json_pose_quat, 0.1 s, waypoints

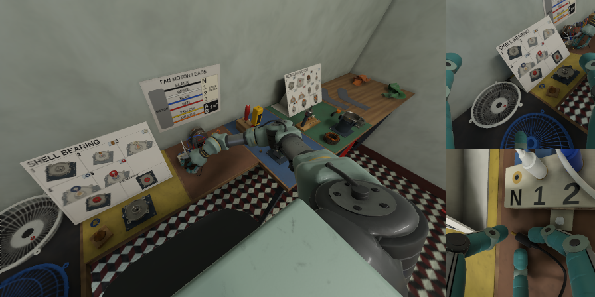R 587 -134 20, 37 55 -75, -41 -63 -66, 27, tips 0 -26 146, 17 9 146, -17 10 146. L 283 510 375, 80 -54 -25, -50 -84 21, 142, tips 0 82 147, 71 -41 147, -71 -41 147. Base. Head -33 48. Camera 91 -41 675, 57 -37 -74, -54 -84 0
{"right": {"position": [0.587, -0.134, 0.020], "rotation": [0.340, -0.896, 0.267, -0.103], "gripper": 0.027, "thumb": [0.000, -0.026, 0.146], "index": [0.017, 0.009, 0.146], "middle": [-0.017, 0.010, 0.146]}, "left": {"position": [0.283, 0.510, 0.375], "rotation": [0.241, 0.777, -0.150, 0.562], "gripper": 0.142, "thumb": [0.000, 0.082, 0.147], "index": [0.071, -0.041, 0.147], "middle": [-0.071, -0.041, 0.147]}, "base": [0.000, 0.000, 0.000], "head": [-0.572, 0.829]}

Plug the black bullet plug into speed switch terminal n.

{"right": {"position": [0.586, -0.133, 0.012], "rotation": [0.343, -0.901, 0.247, -0.094], "gripper": 0.008, "thumb": [0.000, -0.018, 0.144], "index": [0.012, 0.007, 0.143], "middle": [-0.012, 0.007, 0.144]}, "base": [0.000, 0.001, 0.000], "head": [-0.570, 0.829]}
